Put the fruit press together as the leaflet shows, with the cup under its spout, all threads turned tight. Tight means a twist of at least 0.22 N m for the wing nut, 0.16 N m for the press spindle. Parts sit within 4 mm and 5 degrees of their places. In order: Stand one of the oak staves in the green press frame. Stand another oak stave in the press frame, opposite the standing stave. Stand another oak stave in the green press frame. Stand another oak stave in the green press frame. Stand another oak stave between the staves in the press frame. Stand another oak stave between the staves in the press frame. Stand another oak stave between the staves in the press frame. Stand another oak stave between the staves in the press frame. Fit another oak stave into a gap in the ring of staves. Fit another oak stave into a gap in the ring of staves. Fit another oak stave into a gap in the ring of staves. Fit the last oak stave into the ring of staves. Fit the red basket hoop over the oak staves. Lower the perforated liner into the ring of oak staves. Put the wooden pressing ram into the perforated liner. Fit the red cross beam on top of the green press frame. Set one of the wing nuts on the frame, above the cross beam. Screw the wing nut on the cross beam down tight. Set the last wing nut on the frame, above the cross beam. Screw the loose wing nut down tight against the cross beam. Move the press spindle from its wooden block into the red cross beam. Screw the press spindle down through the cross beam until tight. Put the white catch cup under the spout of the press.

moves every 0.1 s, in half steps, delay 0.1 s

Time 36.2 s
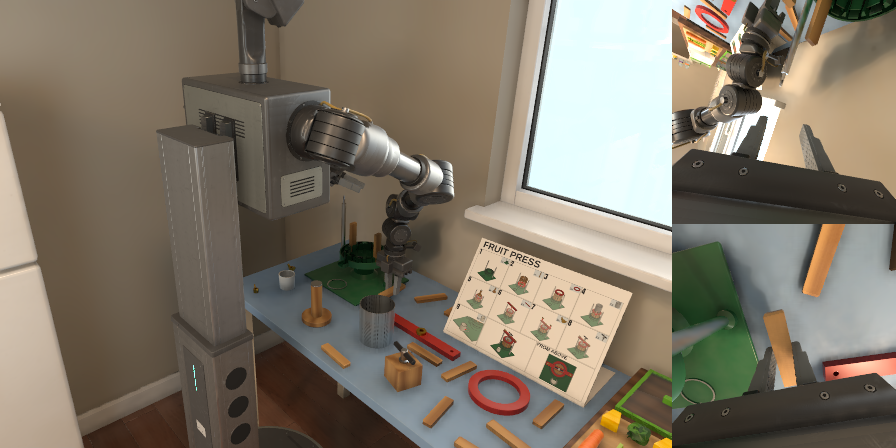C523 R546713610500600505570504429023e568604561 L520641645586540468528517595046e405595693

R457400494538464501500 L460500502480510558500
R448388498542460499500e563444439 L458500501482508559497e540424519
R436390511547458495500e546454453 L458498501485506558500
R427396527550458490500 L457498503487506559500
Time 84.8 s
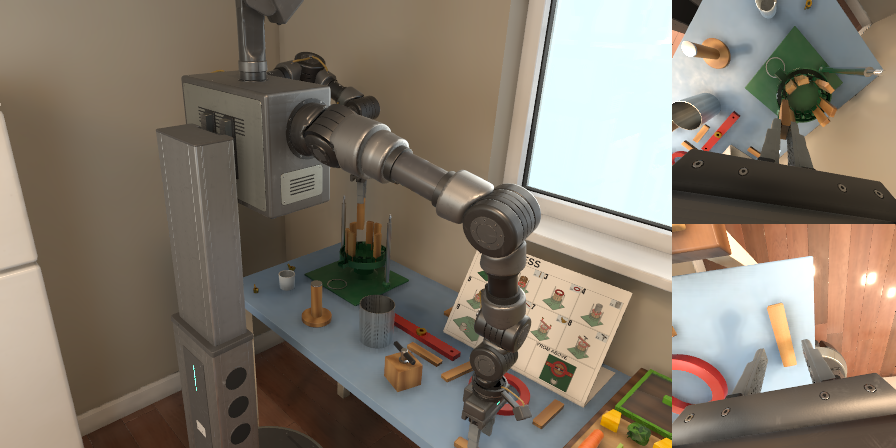C523 R578718454500600500431500427049e570586448 L521652639500600499532500595011e477554671

R501516498498500499500
hold
hold
L498500499
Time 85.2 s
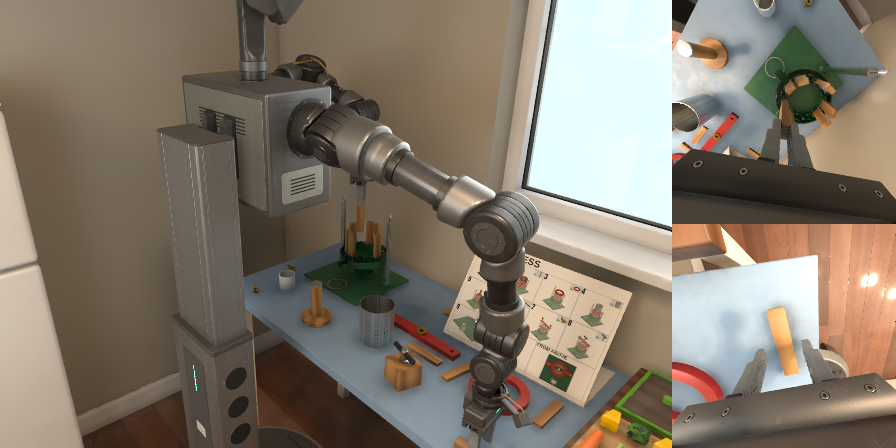C523 R579720454500600500431500427049e570588449 L521653639500600500533500595011e477555672

hold
hold
L502500501
L500500500
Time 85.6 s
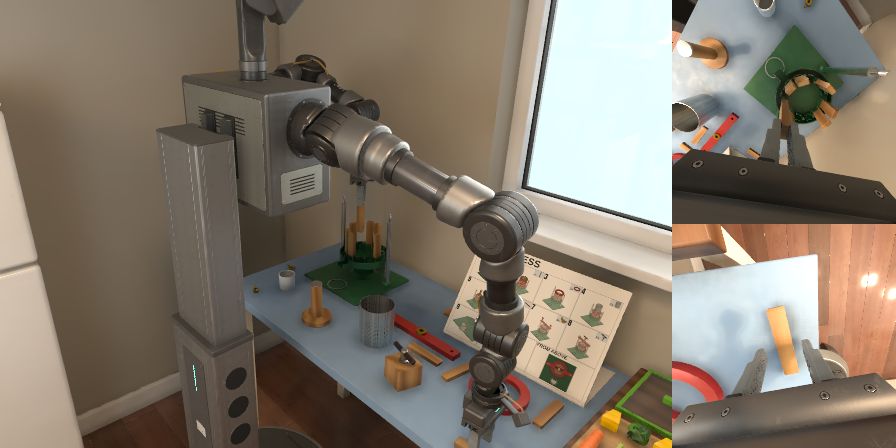C523 R579720454500600499431500427049e570588449 L521653639500600500533500595011e477555672

hold
hold
hold
R500512500 L500524500
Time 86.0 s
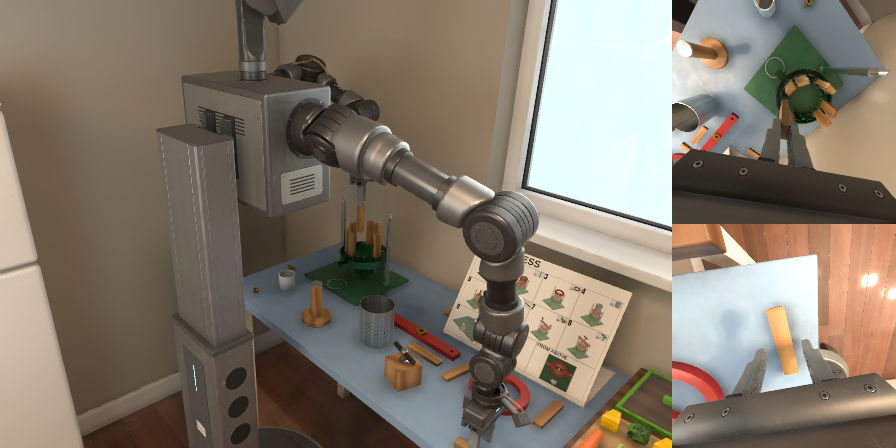C523 R579720454500600499431500427049e570588449 L521653639500600500533500595011e477555672

R500524500 L500550500501500498500
R500530500 L500574500
R500526500 L502580501
R498516499 L499578502e507556492
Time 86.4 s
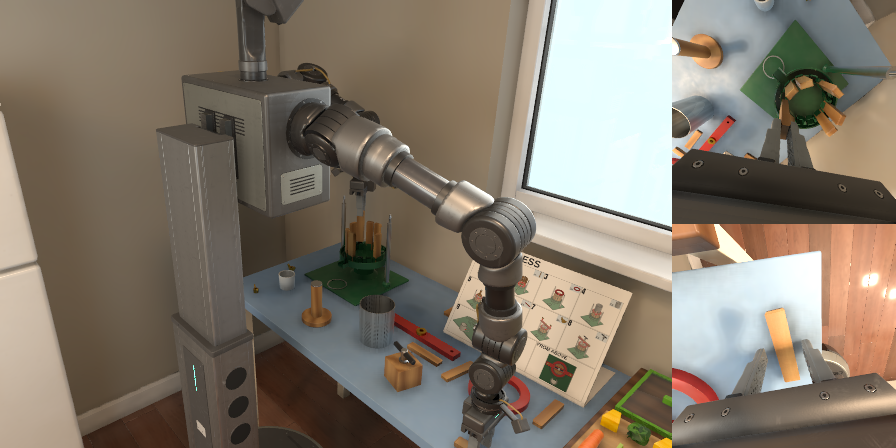C523 R579725454500600500431500427049e571593451 L521666639500600500533500595011e479565671

L499566502e508546491
R500500500 L500550500e505530491
L498536499e504522493
L500528500e499520497
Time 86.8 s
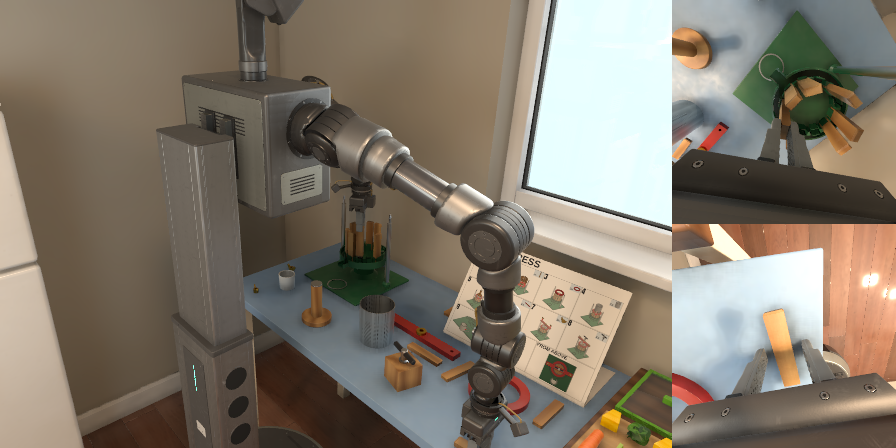C523 R579726454500600499431500427049e570594452 L521676640501600500533500595011e480571669

R500500500500498500460 L499530502e499524497
R500498500500498500460 L500532500
R500498500500500500460 L500530500
R500500500500500500460 L500520500
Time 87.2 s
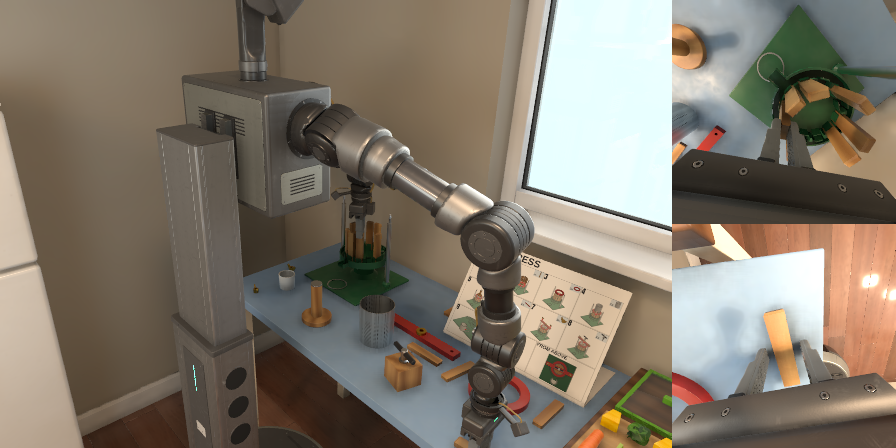C523 R579726454500600499432500427037e570594452 L521682640501600500533500594011e480576668

R500500500500500500470
hold
hold
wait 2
R500472504 L499504502500500500516
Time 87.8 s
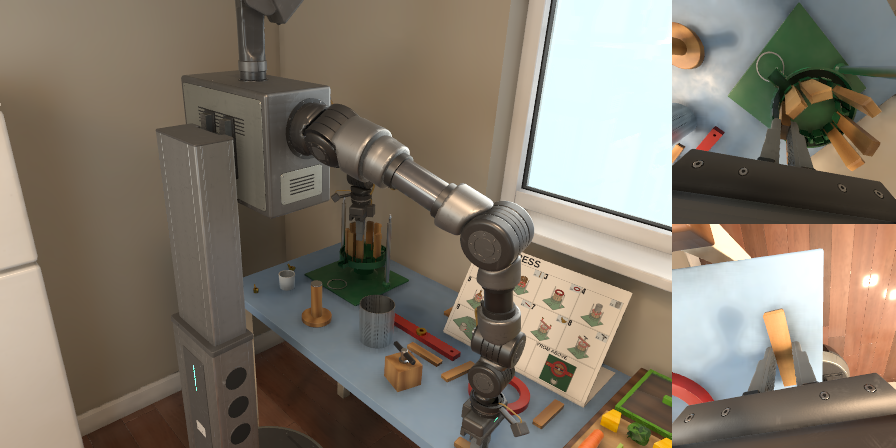C523 R579726454500600500432500427023e570594452 L521683639501600500533500594011e480577668

R498448508502500501500
R492440526505500503500
R485450547508502507500
R479456573512502511500
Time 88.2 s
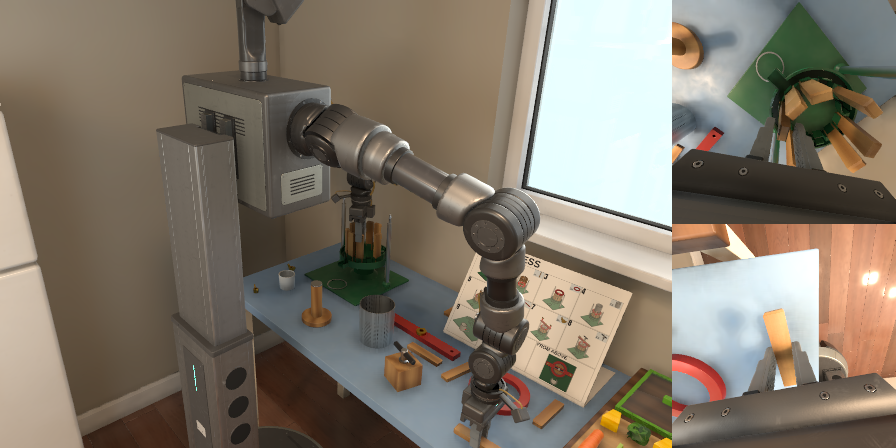C523 R577716459498600502432500427023e570585447 L521684640501600500533500594027e480578668

R475460592515502513500 L500494500
R467456613518502517500 L500472500
R464452622520502518500 L501450498498502499500
R460448629520502521500 L500442496497508498500
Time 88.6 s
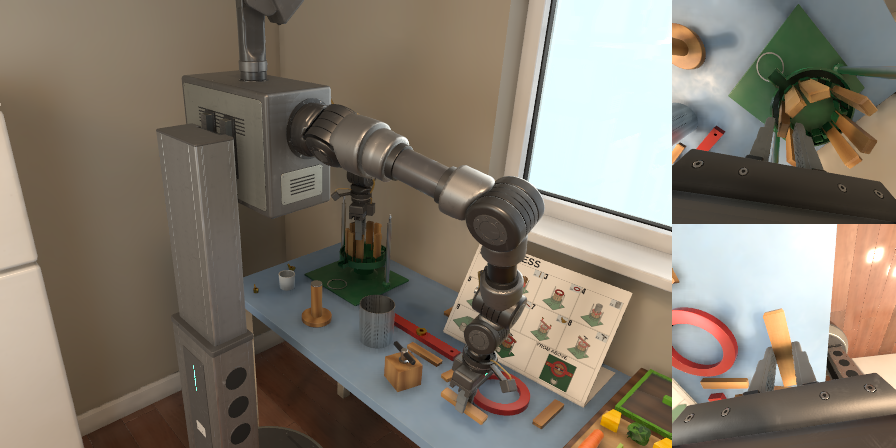C523 R571707480488598514430501428023e571581447 L521679639501600500533500594027e480574669

R459446631520502521500 L500446493498520496500
R460446629520502521500 L504444486493542492500e489448515
R463446629521502519500 L507438481492564486500
R461446632521502519500e524508535 L508428474489580482500
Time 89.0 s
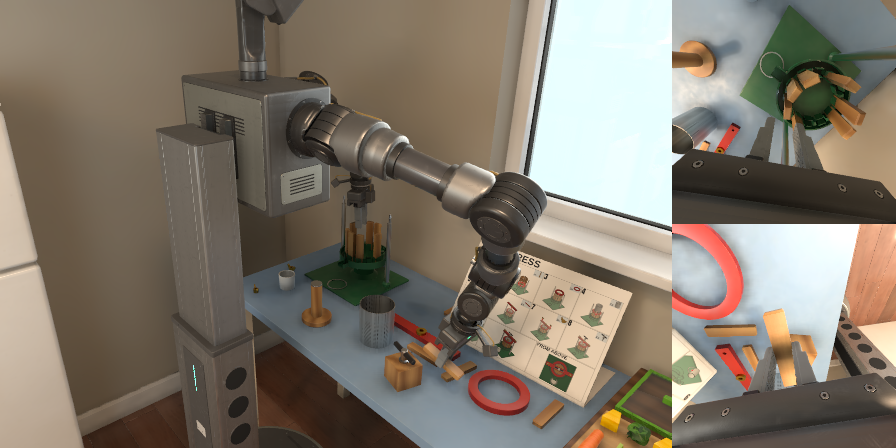C523 R564698502476594526429501429023e573581449 L522669638505600496551501586027e478568671

R460448629521500519500 L507426467491586479500
R462446630521500519500 L510426462492588474500
R461446628520502521500 L511434453495588472503
R461444628520502521500 L514444443497588468500e489460503
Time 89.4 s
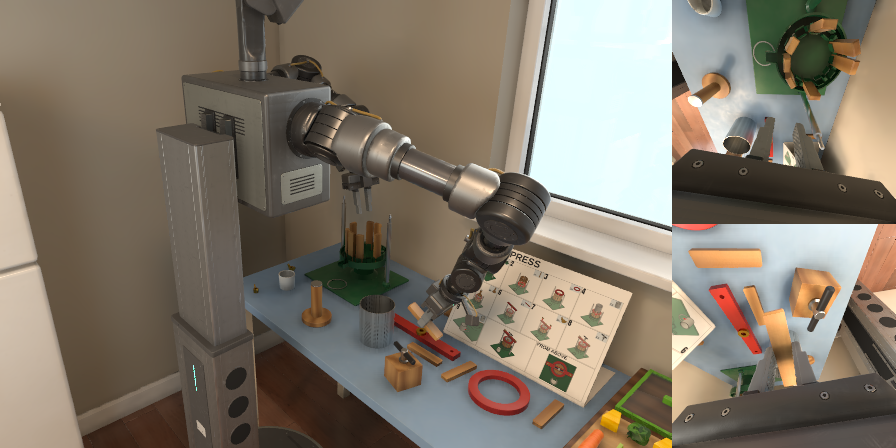C523 R556687529465585539429502430023e577583456 L523654631515598485590493543027e473556675

R463444629520502521500 L515452435500586468505
R463446629520502521500 L517458427502586464500
R463446629519502520500 L518464420504584461500
R462442630521502519500 L518470416506582457500
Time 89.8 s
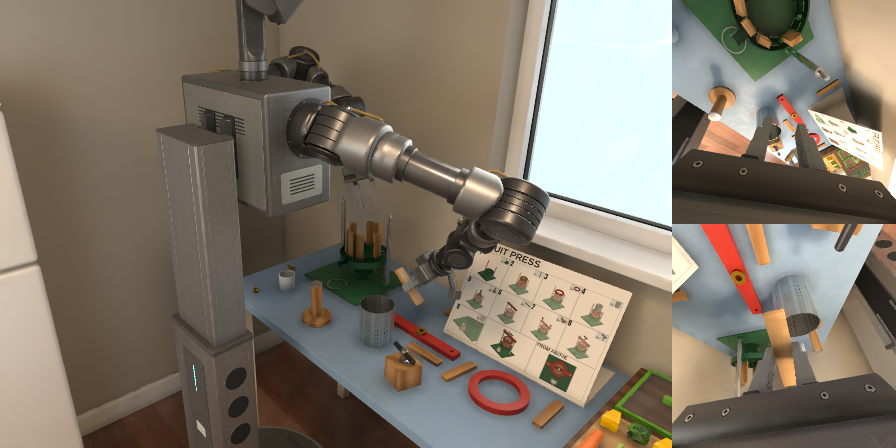C523 R548675557453572551427501431023e583590470 L527644615526592472592467478033e473549675

R464442627520502518500e519524571 L516474419508576458503e517496482
R465448616520502518500e517522570 L512480435509566464500
R470454605516500516500e513522565 L509488457507548472500
R474460589514500515500e506526557 L511504469503526483500
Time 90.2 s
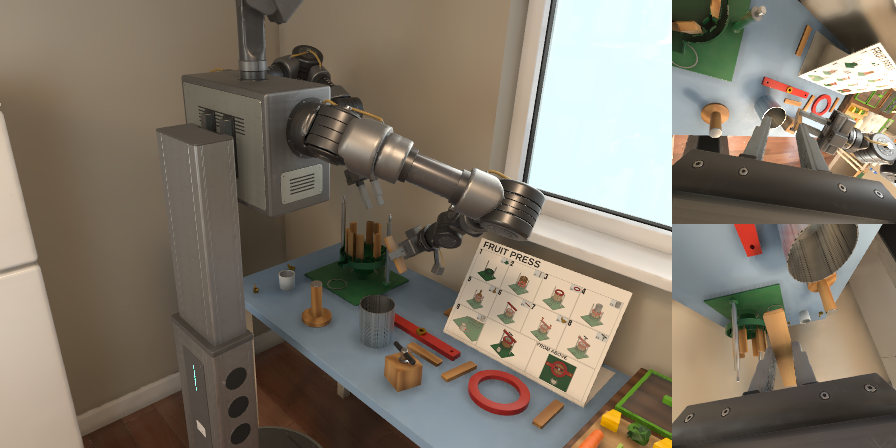C523 R542665579446560559427500432023e586593480 L530640603533587464565451442036e475548672

R479466576512500511500e504520549 L512516472501510494500
R486480545508502507500 L508516482
R495492516
L501500498
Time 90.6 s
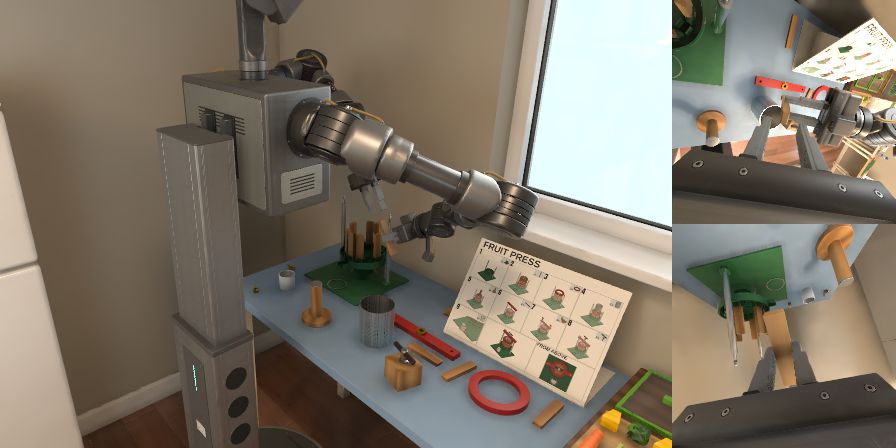C523 R538659592442552563426500432023e587597490 L532642598535586462558449436036e478551670

hold
hold
hold
hold
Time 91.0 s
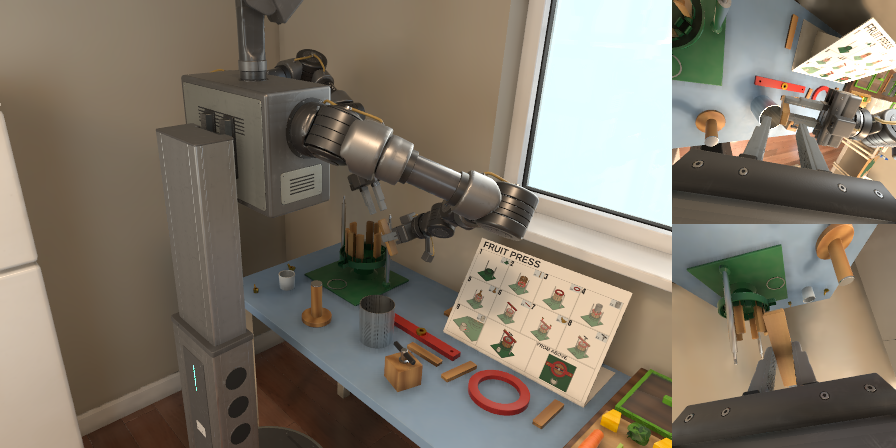C523 R538659591442552563426500433023e587597490 L532642598535586462558449437036e479551670

L499498502
L499498502
hold
hold
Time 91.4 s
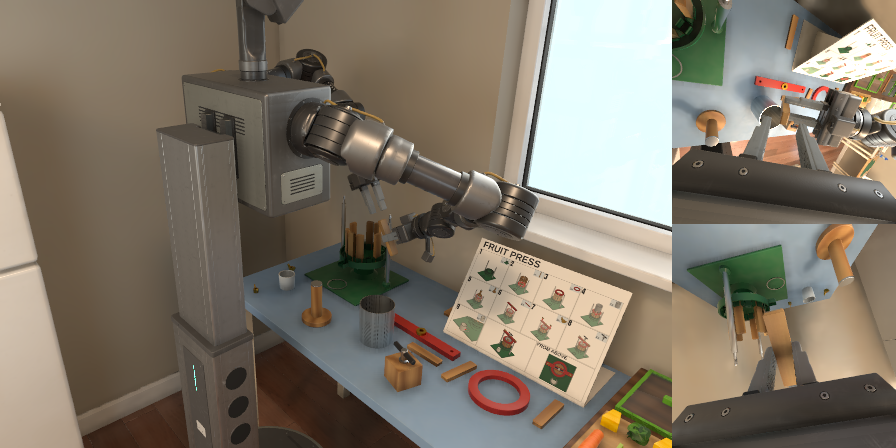C523 R538659591442552563426500433023e587597490 L532642598535586462558449437036e478551670

hold
L508518491
L515534481498500499500
L517544478
L517538482
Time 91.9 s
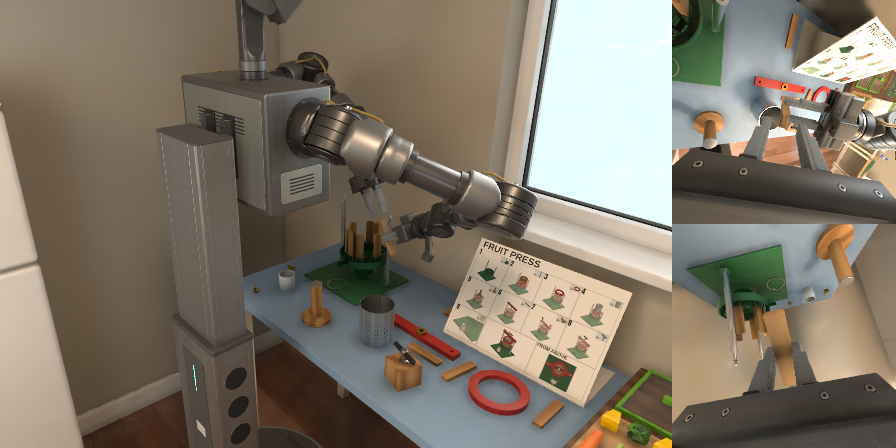C523 R538659591442552563426500433023e587597490 L533645597535586462558449437036e480554669

L509524489
hold
hold
L499498502500500500464
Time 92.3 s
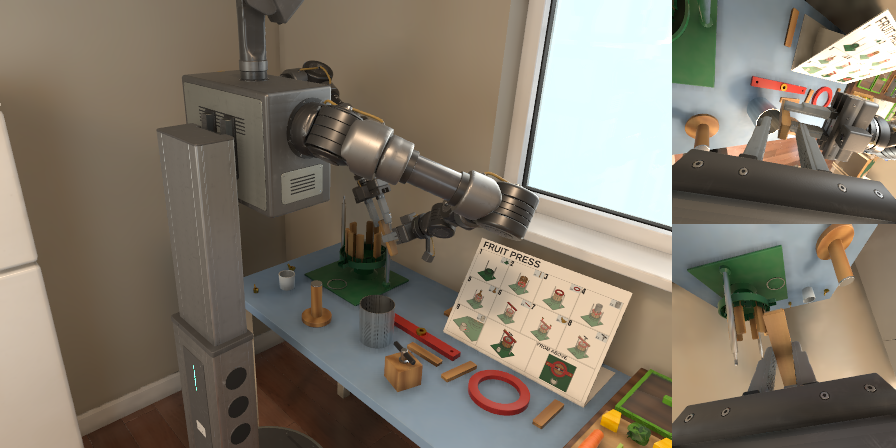C523 R538659591442552563426500433023e587597490 L535651594535586462558448437036e483559667

hold
hold
hold
hold
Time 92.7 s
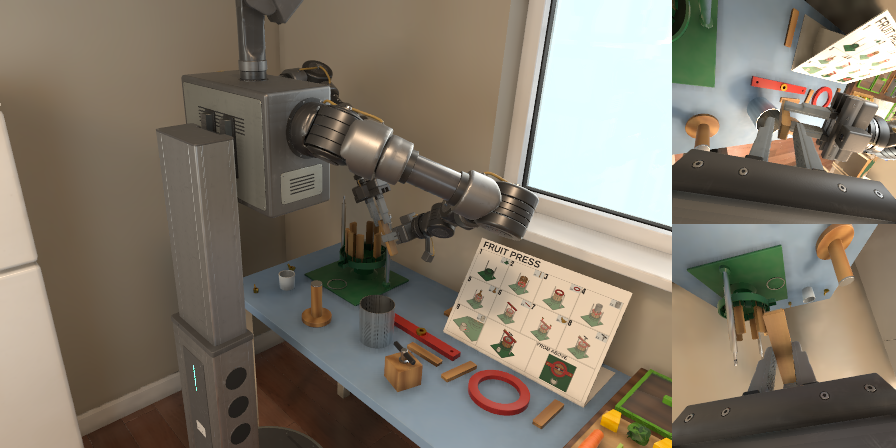C523 R538659591442552563426500433023e587597490 L535650594535586462558448437020e482559667

hold
R500500500500500500523
hold
hold
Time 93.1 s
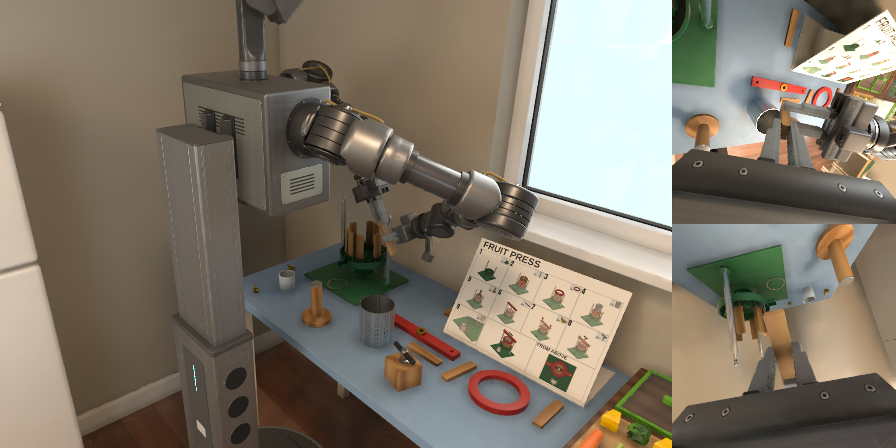C523 R538659591442552563426500432023e587597490 L535650594535586462558448437011e482559667

hold
hold
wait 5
L499500497
hold
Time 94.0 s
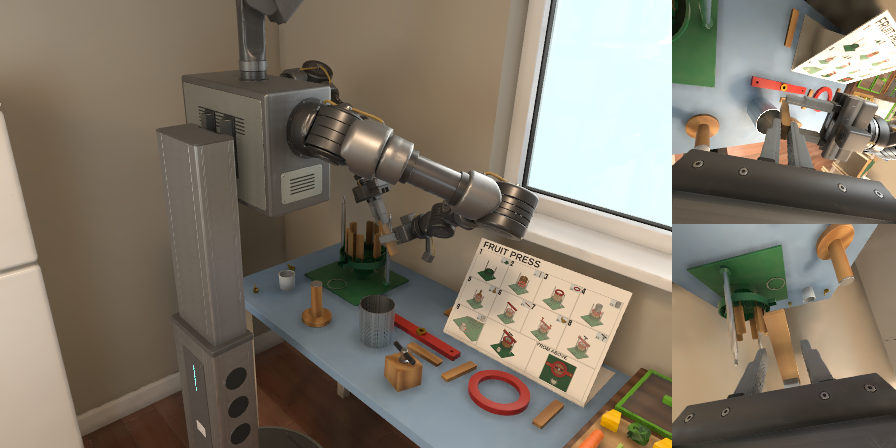C523 R538660591442552563426500433046e587597490 L535650594535586462558448437011e482559667

hold
hold
R513488485 L502490513501498503500
R525482468 L509480528501494505500
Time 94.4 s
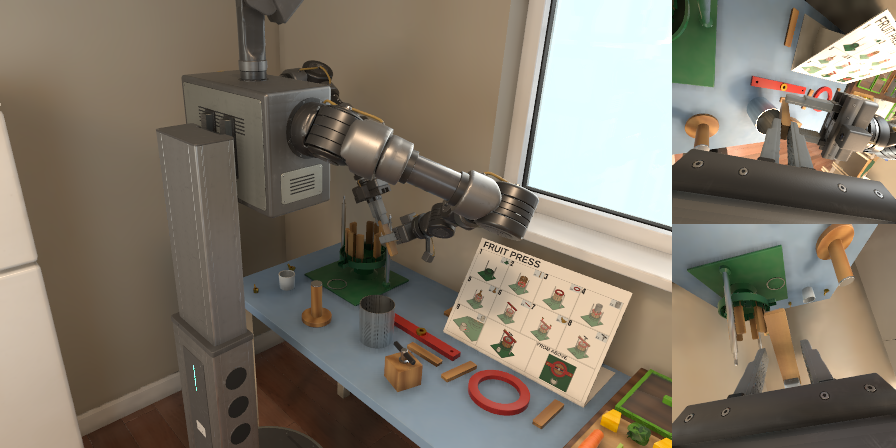C523 R538660591442552563426500433046e587597490 L535650594535586462558448437011e483559667

R529492461496500495500 L541474542502484513500
R522516462487500490500 L572476546501476519500e522468469
R524548454478500483500 L601474553503470523500
R530576441470500476503 L609474563506466526500
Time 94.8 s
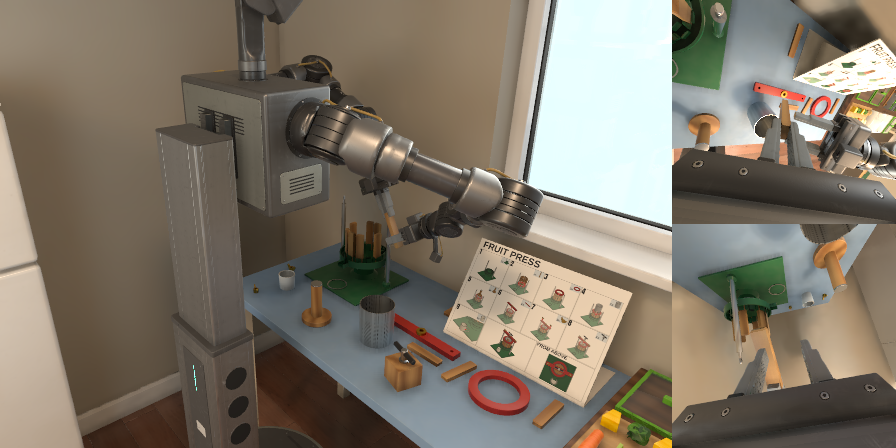C523 R543660584445558560426500433046e587593484 L545646603530589466570455444011e486552662

R533596427465500468500 L605474574507460527500
R535606419461500464500 L591478587508454530500
R536608414457500462500e503506518 L550486605511448529500
R536606414457502462500e503512527 L507496620514444529500
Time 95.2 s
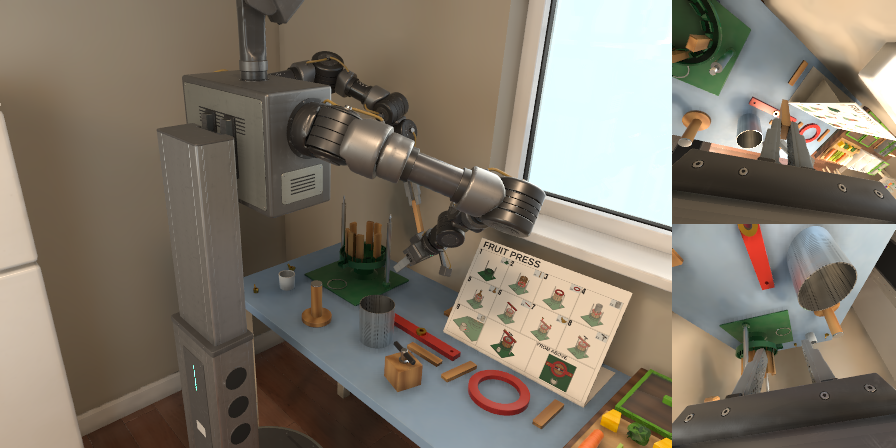C523 R550676571458578546426500433049e587593484 L563642616521595476588471462011e493551651

R536604417457502462500 L460508622515448527500
R536602417457502462500 L426518617514454524500
R534596421460500465500 L409522607514458520500e464494558
R530586427463500467500 L409524598513462517500e459490559
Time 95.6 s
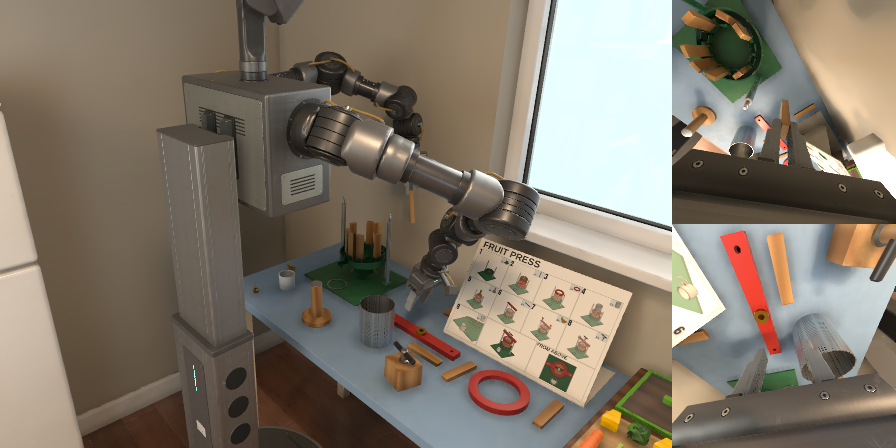C523 R557698554481596521425499434049e587597490 L558642638509599490599490494011e493551651

R525572445473502475500 L426520577511470513500e466496547
R517562463480502482500 L445522556508478509500
R509556480 L468534532506486506500
R503552490 L482544515
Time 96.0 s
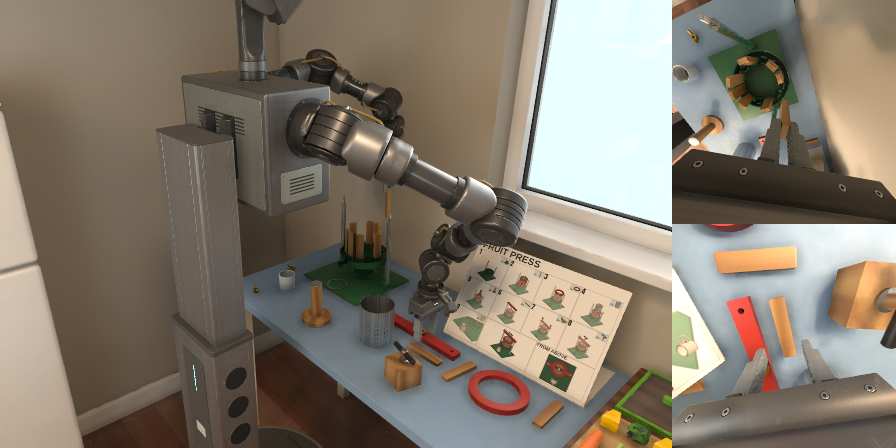C523 R562714542499600500425499434049e584606498 L542647656501600499598499518011e486552662

R502534497 L495532504
R500514500501500498500 L499512502
L500500500
R498498499
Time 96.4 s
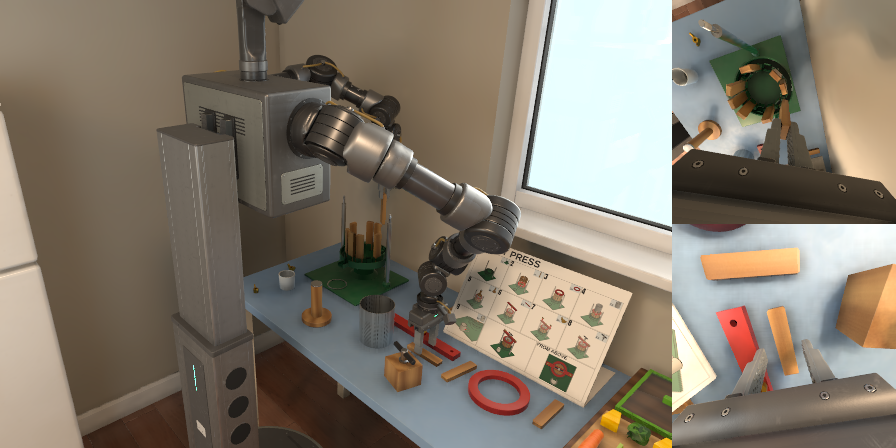C523 R563720541500600500425500434049e583609498 L541653657500600500598500519011e486555662

hold
hold
R500512500 L502524501
R500524500 L503550499
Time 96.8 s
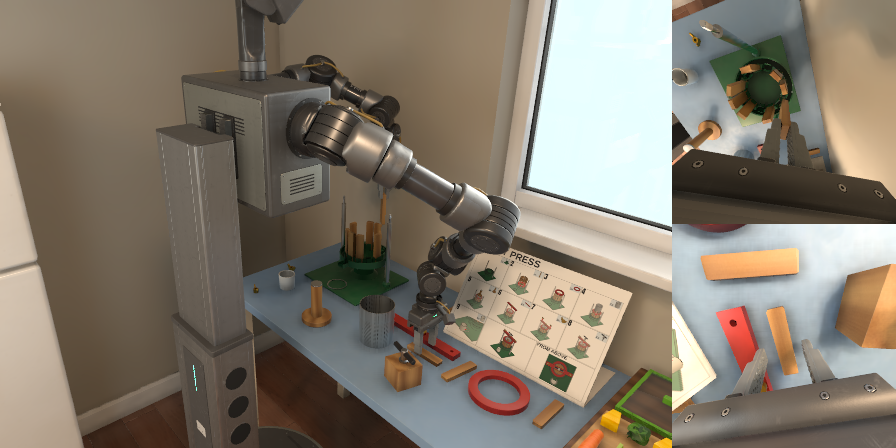C523 R563720541500600500425500434049e583609498 L541653657500600500598500519011e486556662

R500530500 L501574498
R499526502 L500580500
R499516502 L500578500
L500568500
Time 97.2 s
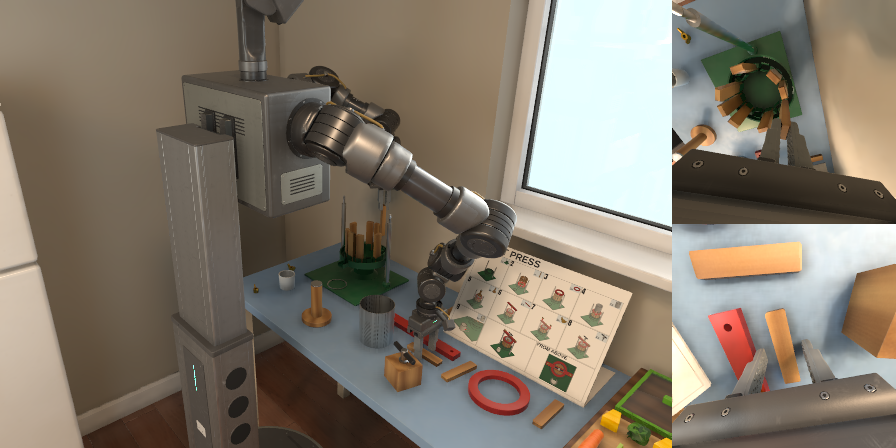C523 R563726541500600500425500434049e581612500 L541668657500600500598500519011e488567660

L500550500
L498536499
L500528500
R500500500500500500460 L498530499
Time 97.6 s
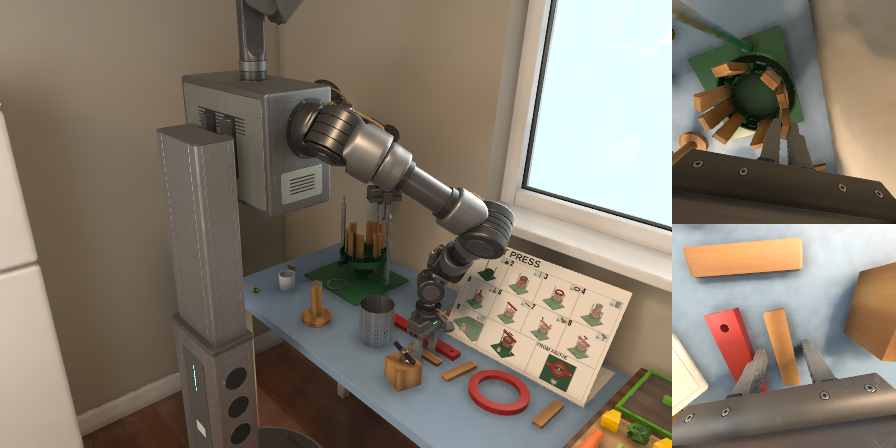C523 R563726541500600500425500434049e581612500 L541676657500600500598500519011e489573658

R500500500500500500460 L499532502
R500500500500500500460 L500530500
R500500500500500500460 L500520500
hold
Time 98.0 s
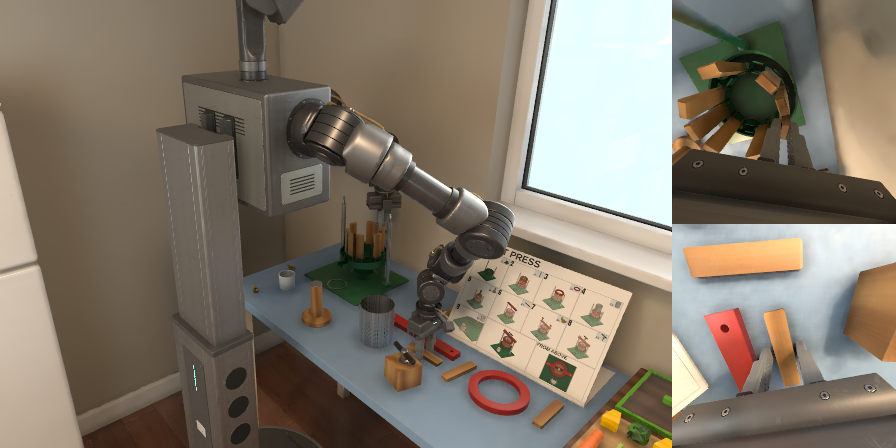C523 R563726541500600500425500434023e581612500 L541683657500600500598500519011e489579656

hold
hold
hold
hold
R500478500e509484501 L500504500500500500516
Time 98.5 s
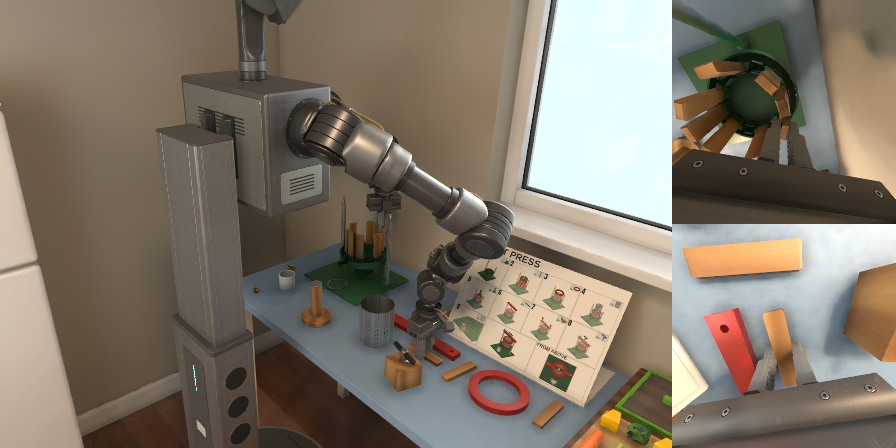C523 R563726541500600500425500434023e581612500 L541683657500600500598500519011e489579656

R501458503
R499444513502500504500
R496444523505500507500
R496444539512500511500
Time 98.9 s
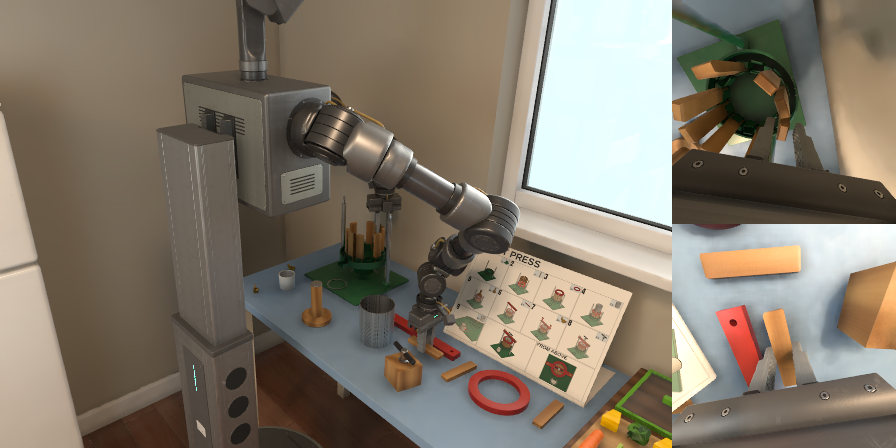C523 R563720542500600501425500434023e583608499 L541684657500600500598500519027e489579656

R491446555518500517500 L500492500
R490438573525500524500 L500470500
R488430585529498526500 L501442498498502499500
R489424591531498527500 L502422492494514494500
